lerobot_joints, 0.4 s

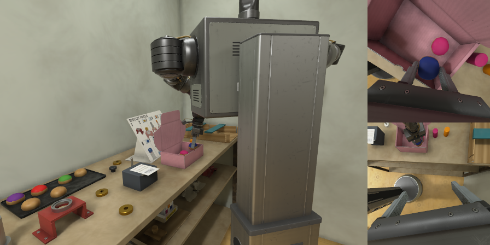R joints 102 60 -83 131 -74 12 102, 443 -259 368, 18 38 -91, 91 -43 0, 110. L joints 86 -8 -127 63 -66 5 -123, 561 67 83, 6 20 -98, 95 -30 -1, 52. Torso joints 867. Base. Camera -550 334 440, 97 -18 -18, -19 -98 -3
{"right_j1.pos": 101.8, "right_j2.pos": 59.7, "right_j3.pos": -82.8, "right_j4.pos": 131.0, "right_j5.pos": -74.1, "right_j6.pos": 12.1, "right_j7.pos": 101.7, "right_grip.pos": 100, "left_j1.pos": 85.7, "left_j2.pos": -8.4, "left_j3.pos": -126.9, "left_j4.pos": 63.4, "left_j5.pos": -65.7, "left_j6.pos": 5.2, "left_j7.pos": -122.5, "left_grip.pos": 47, "t1.pos": 866.7, "forward.pos": 0.0, "left.pos": 0.0, "turn_left.pos": 0.0}

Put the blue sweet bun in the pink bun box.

{"right_j1.pos": 102.1, "right_j2.pos": 59.8, "right_j3.pos": -82.7, "right_j4.pos": 131.0, "right_j5.pos": -74.2, "right_j6.pos": 12.4, "right_j7.pos": 101.8, "right_grip.pos": 100, "left_j1.pos": 78.4, "left_j2.pos": -10.0, "left_j3.pos": -127.0, "left_j4.pos": 54.0, "left_j5.pos": -64.4, "left_j6.pos": 2.5, "left_j7.pos": -128.0, "left_grip.pos": 47, "t1.pos": 864.8, "forward.pos": 0.0, "left.pos": 0.0, "turn_left.pos": 0.0}
